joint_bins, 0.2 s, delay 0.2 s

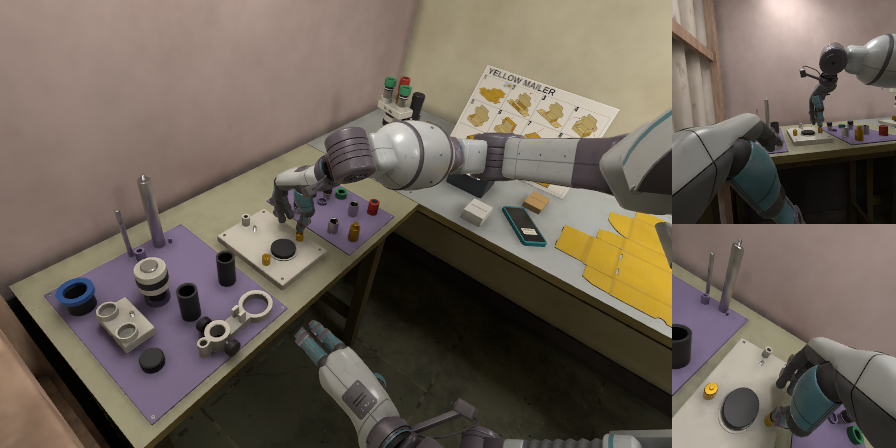R joints 69 50 -51 120 27 -93 72, 690 -235 59, 0 -1 -100, 94 -35 0, 28, tips 21 34 153, 34 82 154, 9 82 155. L joints 1 12 -12 141 28 -42 9, 458 18 31, 32 -60 -73, -89 9 -46, 119, tips 21 14 152, 30 -130 154, 6 -130 154. Torso joints 420. Base. Camera 402 366 636, 22 -72 -65, -91 -39 13

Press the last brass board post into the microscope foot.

127 128 128 127 127 129 128 60 128 128 128 128 128 128 128 128 128 128 128 128 128 128 128 128 255 128 128 128 128 128 128 128 128 128 128 128 128 128
